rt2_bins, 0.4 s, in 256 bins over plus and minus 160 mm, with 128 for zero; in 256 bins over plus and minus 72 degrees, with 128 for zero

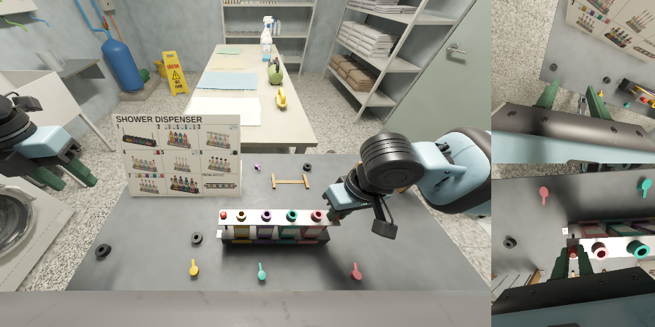R 366 -234 929, 0 0 -100, -17 99 0, 17. L 381 357 1054, 1 -1 -100, 15 -99 1, 52. Base. Head 0 48. Camera 182 0 1334, 67 0 -74, 0 -100 0

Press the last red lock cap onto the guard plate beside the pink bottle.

0 128 128 130 127 128 128 186 128 128 128 128 128 128 134 128 128 128 128 128
